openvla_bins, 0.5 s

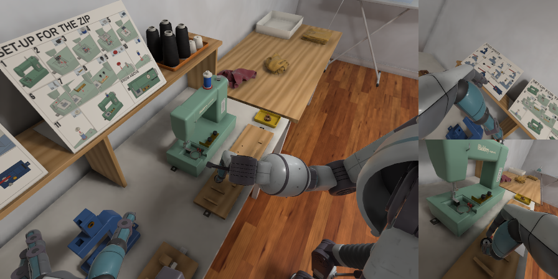R 41 141 976, -31 61 73, 23 -70 68, 10, tips 21 37 153, 23 79 155, 8 55 93. L -207 152 399, -33 -42 85, 94 -15 29, 119, tips 21 13 152, 30 -130 154, 6 -130 154. Base. Camera 850, 1 -69 -72

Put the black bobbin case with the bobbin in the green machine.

127 130 130 128 128 128 23 128 127 129 128 129 129 128 128 128 128 128 128 128 128 128 255 128 128 128 128 128 128 128 128 128 128 128 128
